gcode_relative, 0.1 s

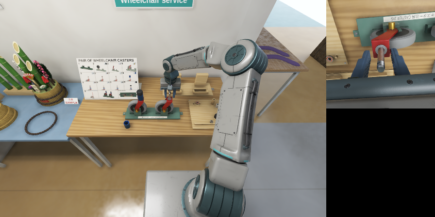R 605 110 177, 1 0 -100, -1 100 0, 38. Base. Head 0 51. Camera 0 150 798, 63 0 -78, 0 -100 0

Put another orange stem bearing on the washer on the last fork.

G91 G1 X1.7 Y-3.9 Z22.1 A0.0 B-0.1 C1.0 S37.8
